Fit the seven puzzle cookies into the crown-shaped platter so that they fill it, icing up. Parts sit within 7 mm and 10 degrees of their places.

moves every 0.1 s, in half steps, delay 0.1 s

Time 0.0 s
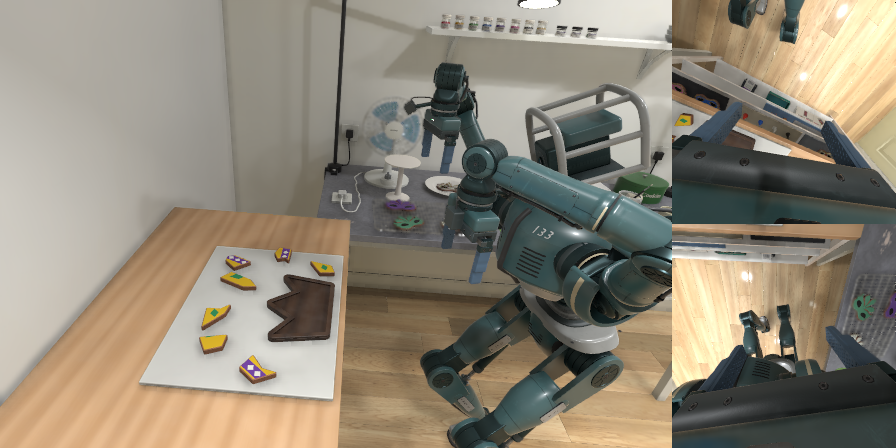C529 R572599511500600501479499598110e598572575 L569618422500600500522500403110e627576376

hold
B504500498
B513501494
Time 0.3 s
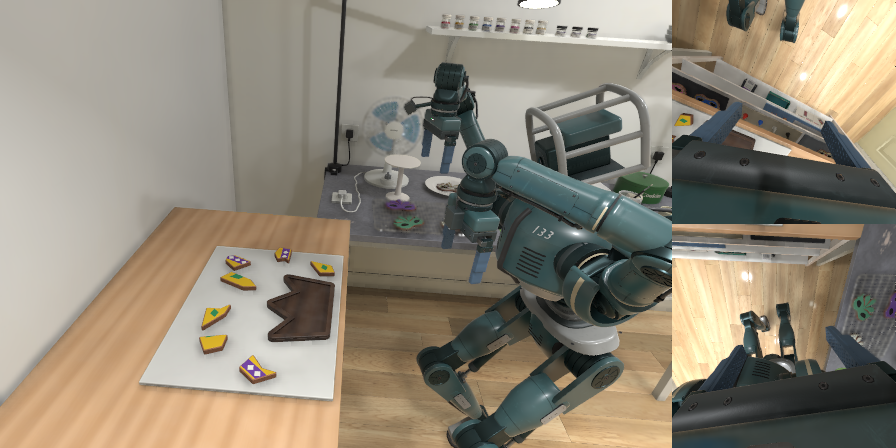C529 R571599511500600501479499598110e598572575 L569618422500600500522500402110e626576376

B526502488
B538503483
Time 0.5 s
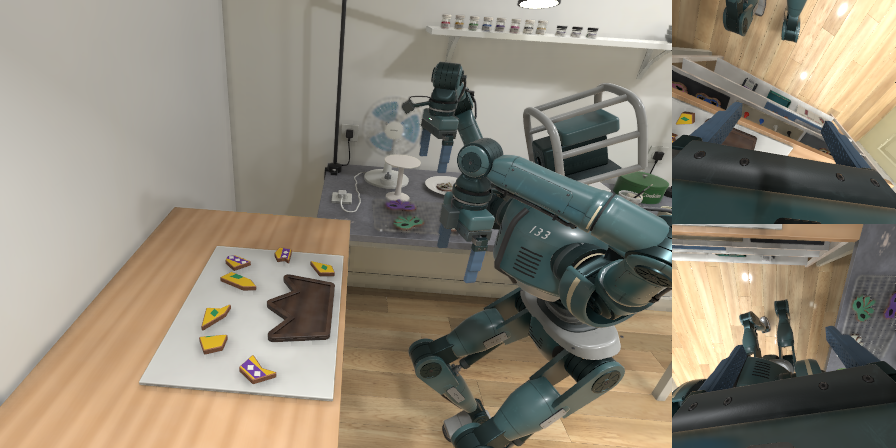C529 R567599511500600501481499598110e595572574 L563618422499600500520500402110e619576375

B548504478
B555504475
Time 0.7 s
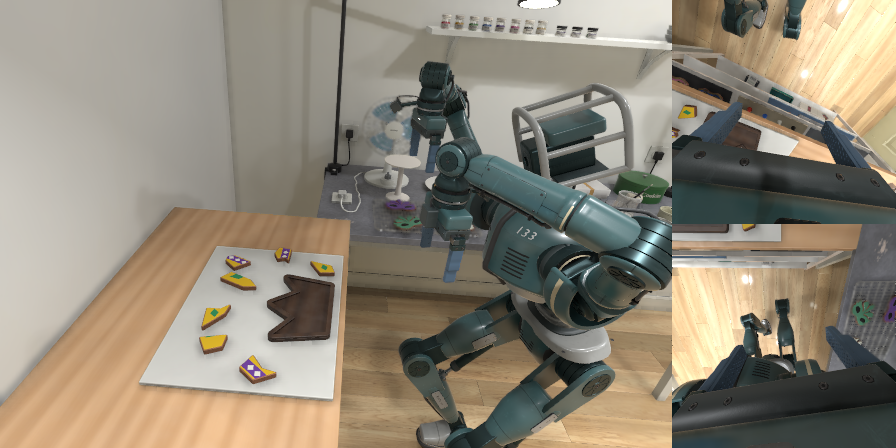C529 R558599511500600501484499599110e588572573 L551618422500600500517500401110e606576373

B560504473
B561504472
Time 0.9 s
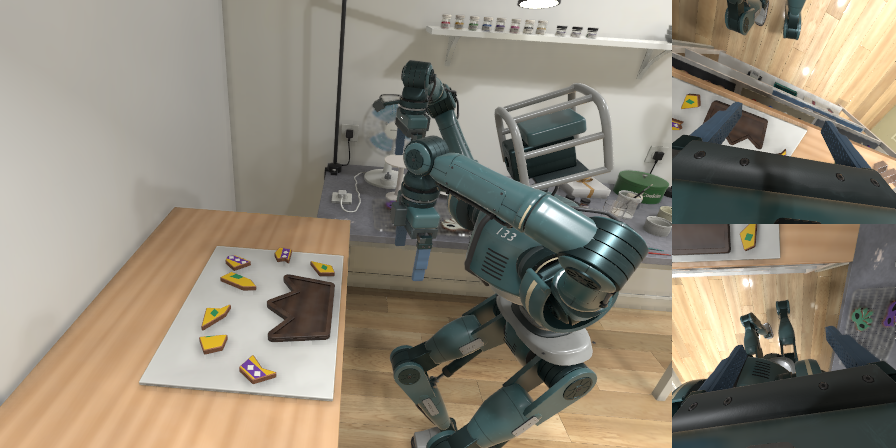C529 R546599511500600501488499599110e579572572 L536618423500600500513500401110e588576371

B559504473
B555504475
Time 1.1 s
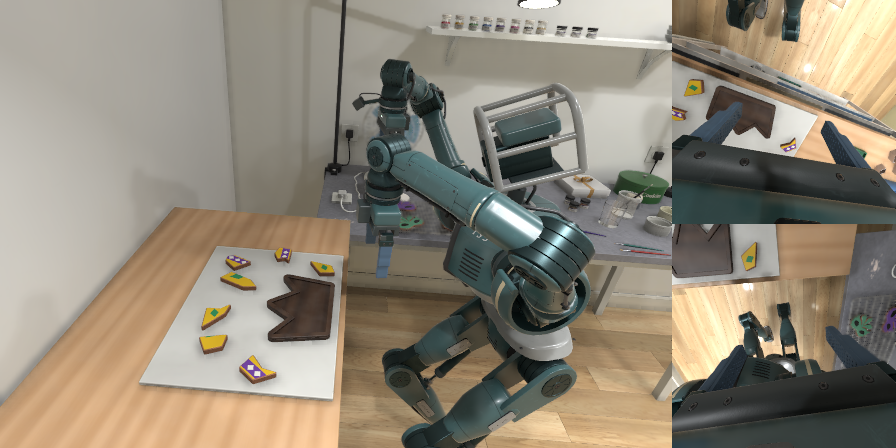C529 R534599512501600501492499600110e570572571 L520618424500600500509500400110e571576370

B548503478
B539502482
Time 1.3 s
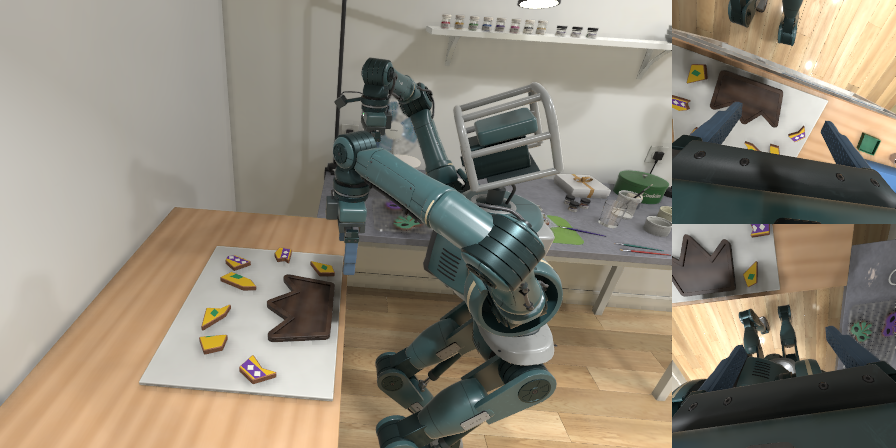C529 R524599513501600501496499600110e562572571 L507618426500600500505500400110e556576370

B527502487
B515501493
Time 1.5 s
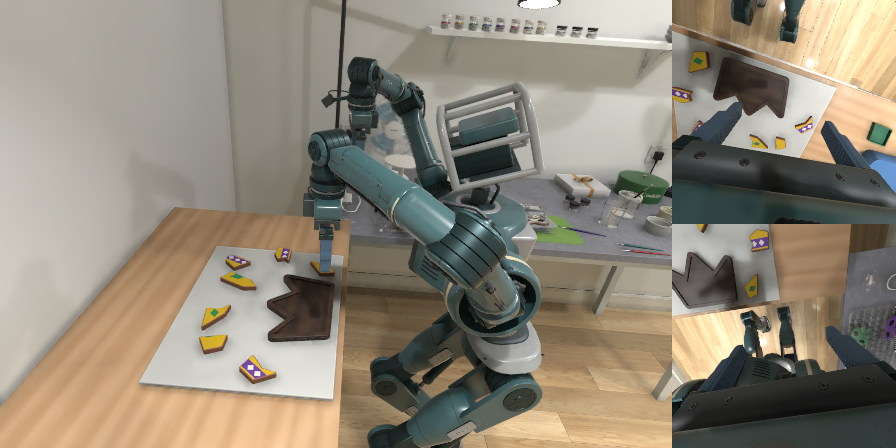C529 R518599514501600501498499600110e557572571 L499618427500600500503500400110e547576371

hold
hold
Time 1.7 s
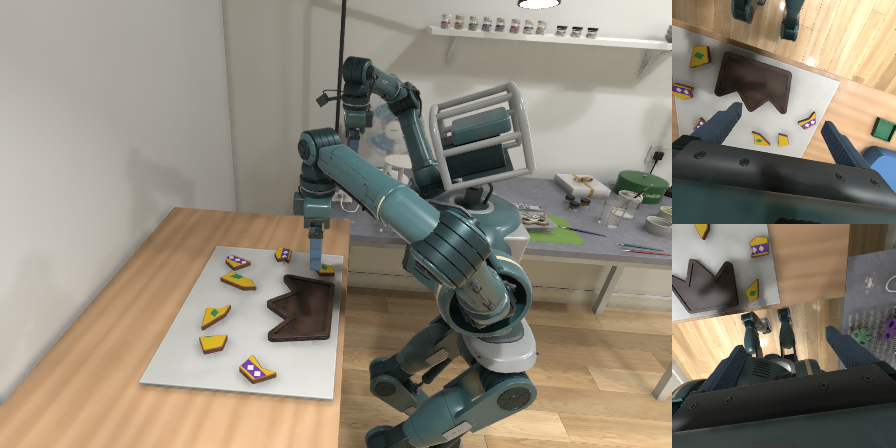C529 R518599514501600501498499600110e556572571 L498618428500600500503500400110e545576371

hold
hold
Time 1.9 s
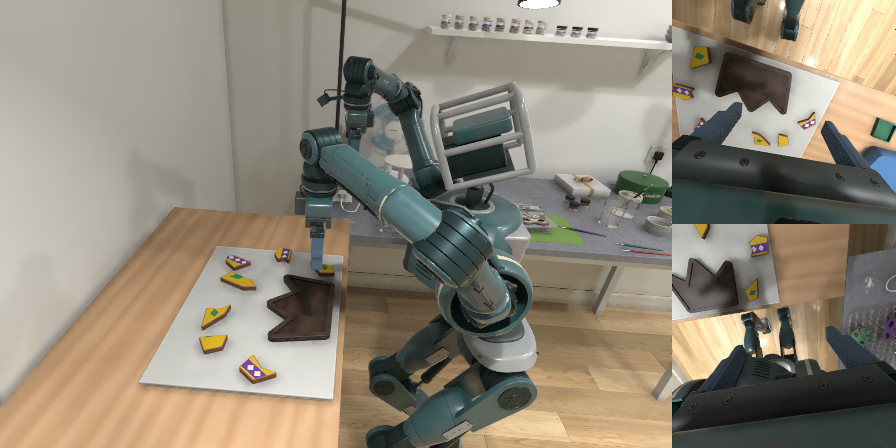C529 R518599514501600501498499600110e557572571 L499618428500600500503500400110e546576371

hold
hold
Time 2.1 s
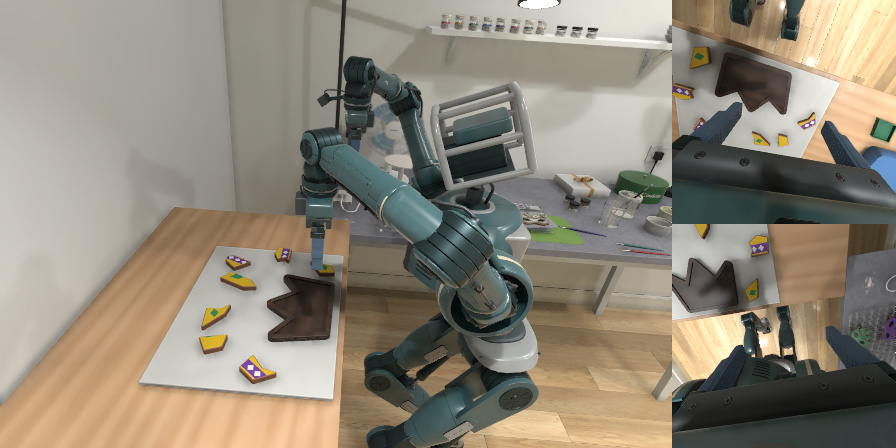C529 R518599514501600501498499600110e557572571 L499618428500600500503500400110e546576371

hold
R486510493500502500493 L489506496500490500493
R470522483498506501500 L474516493500476500500
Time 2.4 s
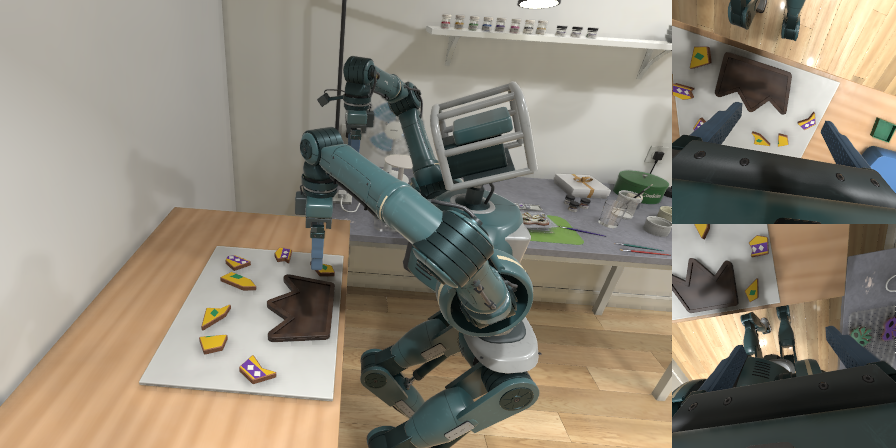C529 R518599514501600501499499600110e556572571 L498618428500600500504500400110e545577371

R448542468498510501500 L451536488500454500500
R429560457500514500493e455496464 L434556482500436500493e476508515
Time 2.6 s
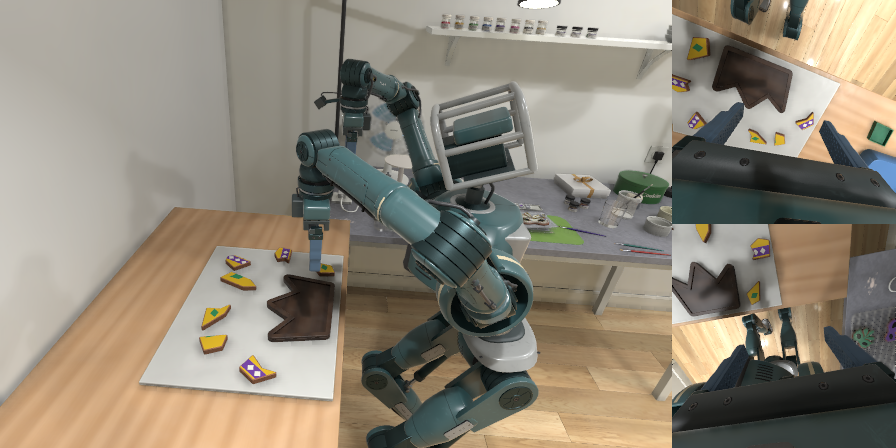C529 R514602511500600500502500600103e552572569 L495621427500600500516500401103e543577372

R420572452500516500500e448498455 L417570477500424500500e468510521
R418574451500518500493e442504452 L410576475500416500493e454526520
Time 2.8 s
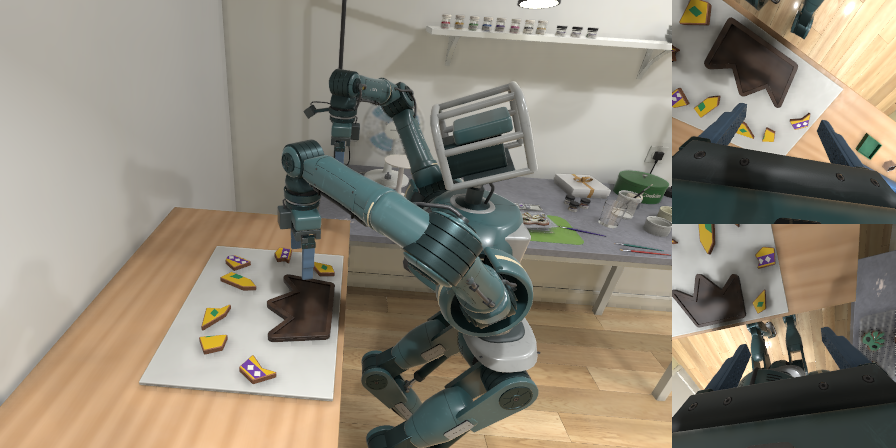C529 R505610506501600501507499600096e546571564 L486628424500600500542500409096e540578374

R415576450500518500500e437510448 L409578477498412501500e446540516
R414578449498518501493e436516444 L407582475498412501493e440552515
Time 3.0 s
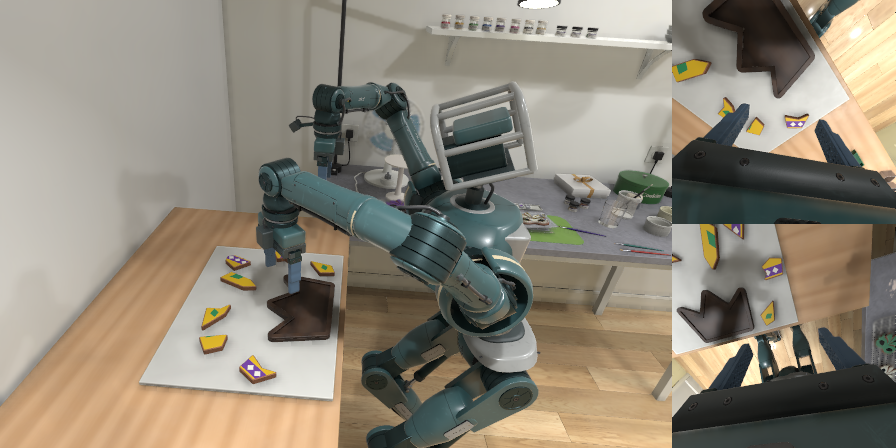C529 R496618501501600501514499599089e539572557 L476637421501600499569499428089e533583376

R417578449498516501500e438522443 L407584475501414502500e440558518
R417578449498516501493e437530438 L410584475501414502493e444562523
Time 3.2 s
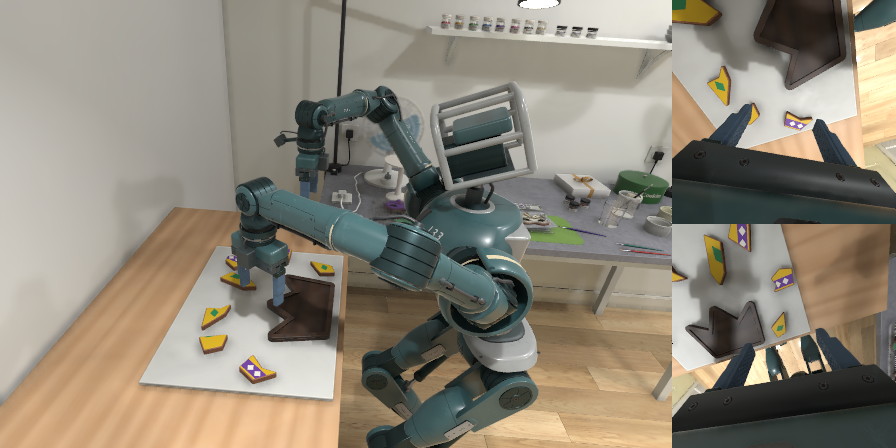C529 R487627495501600501521499598082e532575551 L466646418501600499589499455082e527589378

R417580449498518501500e437538433 L416580476498418501500
R415582450500518503493e437546430 L424574480498428501493e453556534
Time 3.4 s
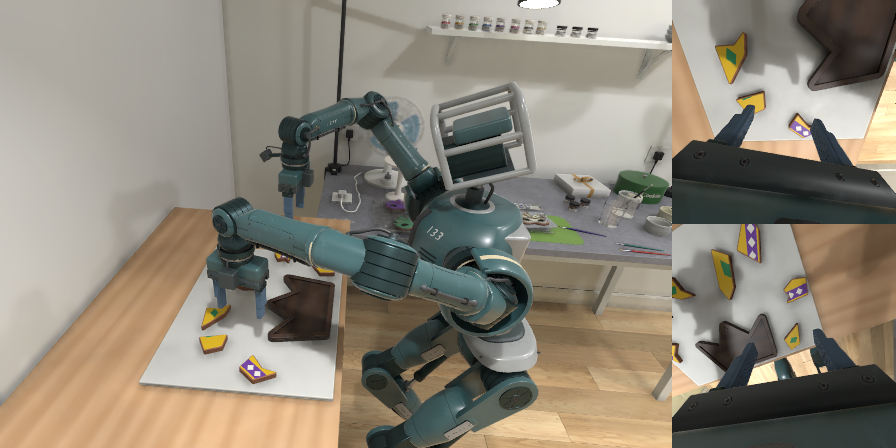C529 R478636490501600500527499596075e525579543 L456655416501600499599499487075e521596382

R415582450500518503500e441554427 L446554487500448503500e465552521
R417582449498518501493e444564422 L468536493501468502493
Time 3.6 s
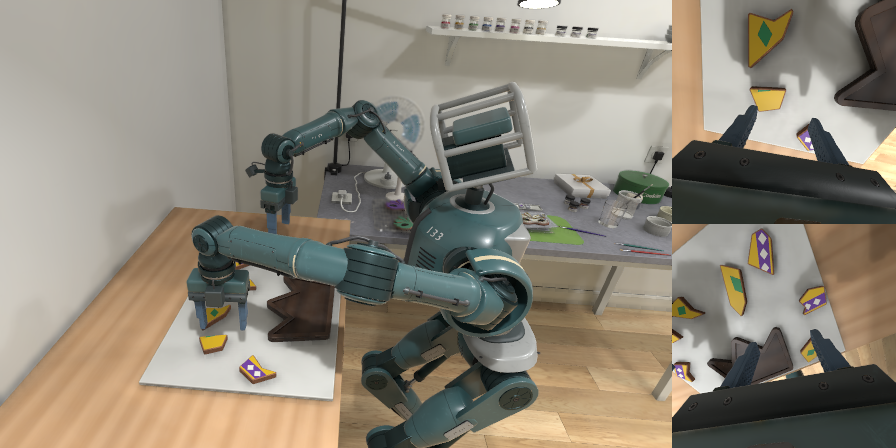C529 R468645484501600501533499594068e518585535 L449663413501600499599499512068e516602384

R418582451498516501500e449574418 L485518497501486502500
R424578454500516500493
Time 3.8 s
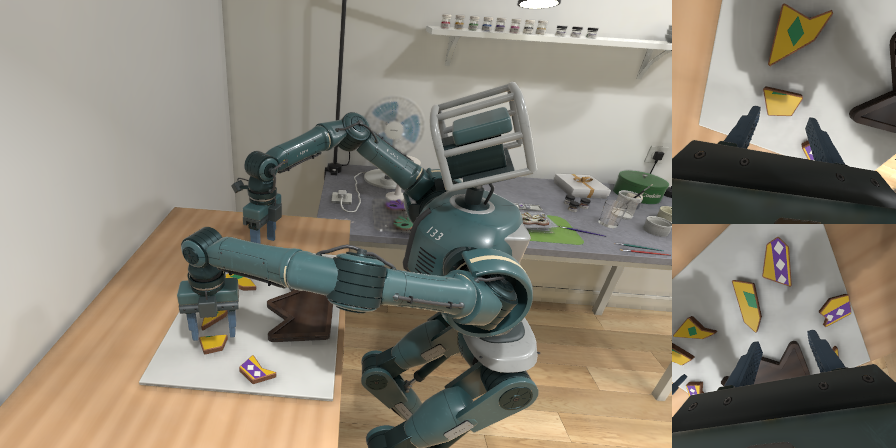C529 R459654478501600500540499592061e513593526 L446666413501600499598499521061e515604385

R442560464500512500500
R464538478500508503493
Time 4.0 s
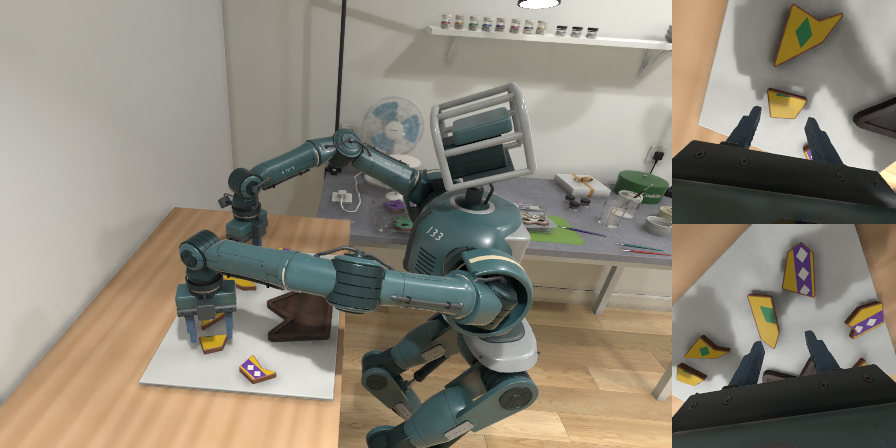C529 R451662473502600501545499589054e509602518 L446666413500600499598500522061e515604385

R482518491
hold
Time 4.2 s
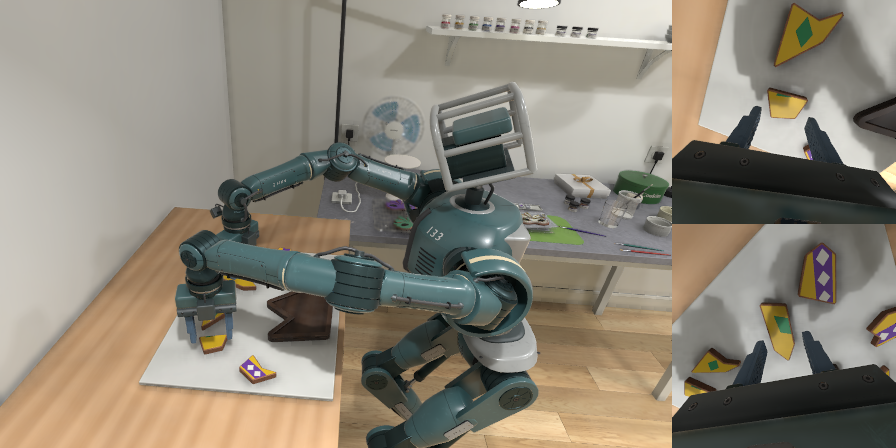C529 R448666472501600501547499588047e508605515 L446666413500600499598500521061e515604385

hold
hold
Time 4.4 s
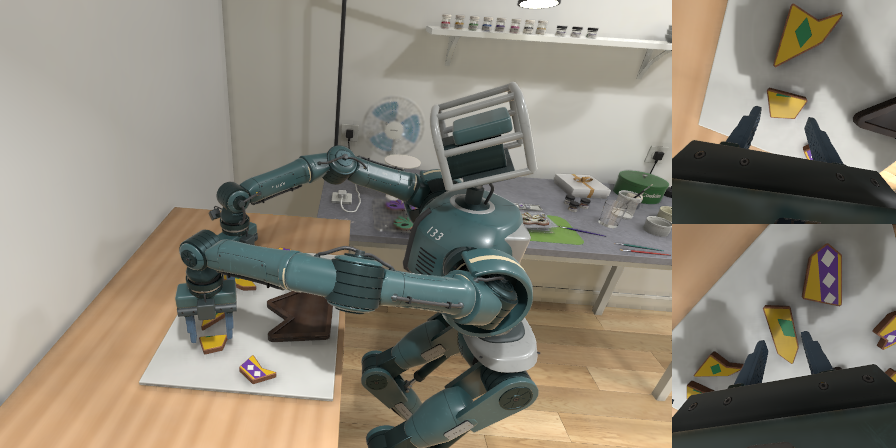C529 R448666472500600500547499588047e508605515 L446666413500600499598500521061e515604385

R498508501
R497518500
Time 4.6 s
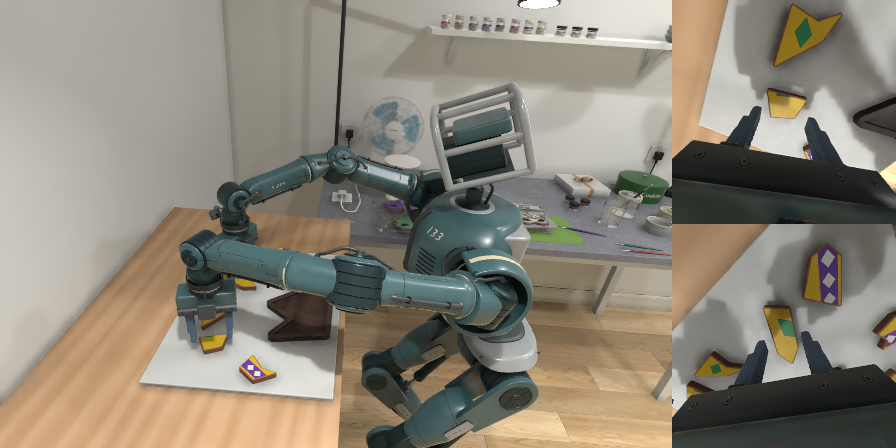C529 R448666472500600500547500588047e508605515 L446666413500600499598500521061e515604385

R497524500
R500520500
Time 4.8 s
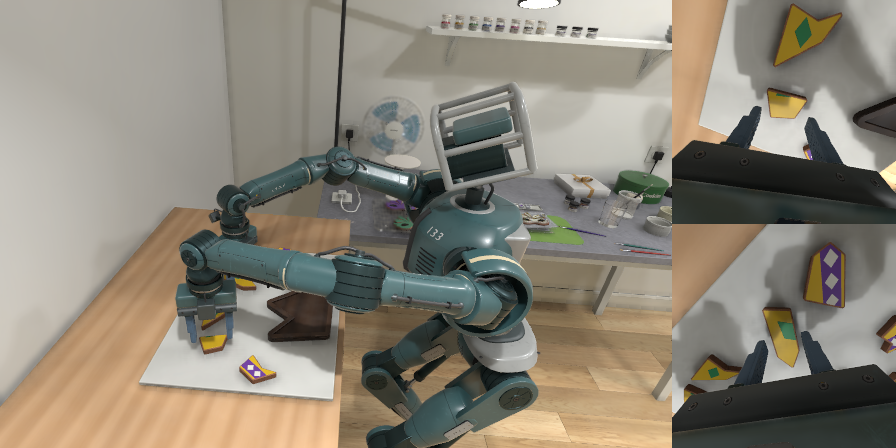C529 R448669472500600500547500588047e508606515 L446666413500600499598500521061e515604385

R501514502
R500508500502500499493
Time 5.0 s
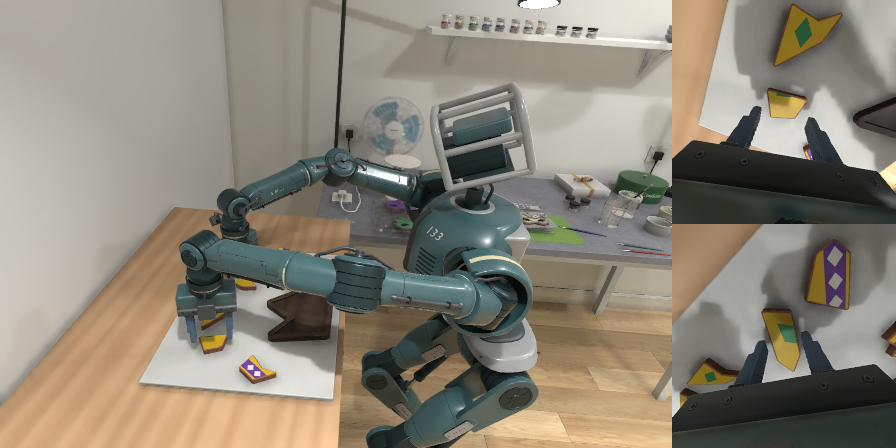C529 R448671472500600500547500588047e508607516 L446666413500600499598500521061e515604385

hold
hold
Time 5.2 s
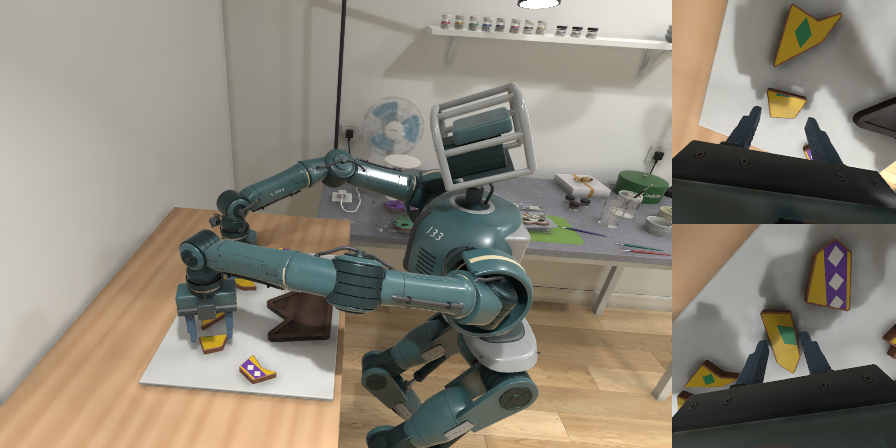C529 R448671472501600501547499588040e508608515 L446666413500600499598500521061e515604385

R500500500500500500493
hold
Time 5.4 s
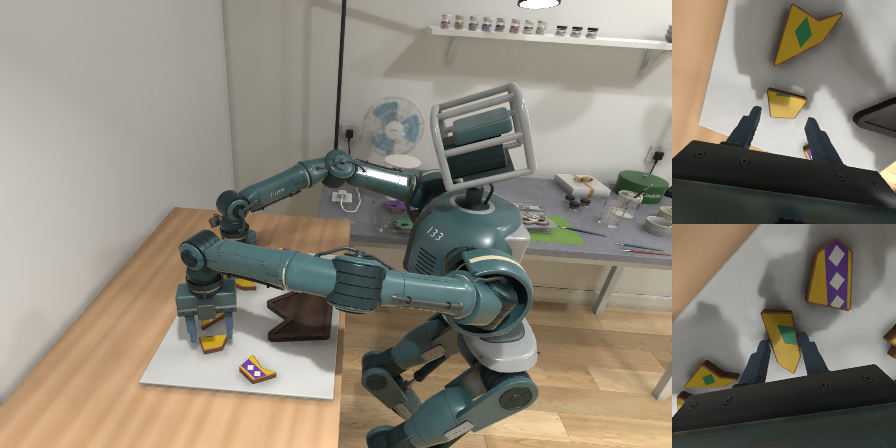C529 R448671472501600501547499588036e508608515 L446666413500600499598500521061e515604385

R500500500500500500495
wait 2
R500498500
R500488500
